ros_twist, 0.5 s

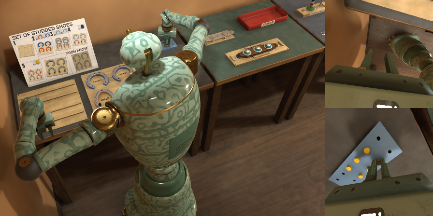R 496 -544 28, 1 0 -100, -78 -62 0, 13. L 343 400 126, 0 0 -100, -38 -93 1, 35. Base. Camera -628 595 1303, 46 -45 -77, -70 -71 -1

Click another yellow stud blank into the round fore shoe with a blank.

right_twist: {linear: {x: -0.001, y: 0.153, z: 0.083}, angular: {x: 0.00, y: 0.00, z: 0.00}}
right_gripper: {position: 0.000}
left_twist: {linear: {x: 0.000, y: 0.000, z: 0.000}, angular: {x: 0.00, y: 0.00, z: 0.00}}
left_gripper: {position: 0.035}
cmd_vel: {linear: {x: 0.000, y: 0.000}, angular: {z: 0.000}}
